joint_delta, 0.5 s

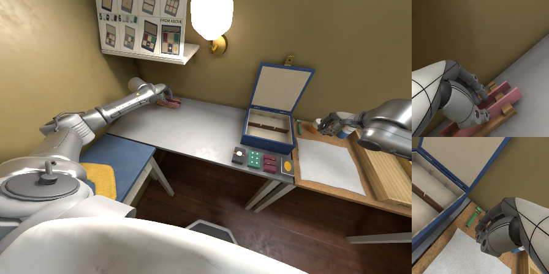R joints 51 80 -63 118 51 -53 59, 642 -367 144, 0 0 -100, 100 8 0, 0, tips 21 63 125, 25 79 135, 7 62 135, -12 52 128. L joints 37 59 -41 80 55 -33 17, 779 465 60, 26 -5 -97, -95 17 -26, 17, tips 16 -34 134, 25 -67 135, 7 -67 135, -11 -43 71. Torso joints 691. Base. Camera 128 21 604, 60 17 -78, 28 -96 0

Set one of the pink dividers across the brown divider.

Rt500500500m500500500r500500500 L491482498480486520494500t500500500i501500500m500500500r500500500 B500500500
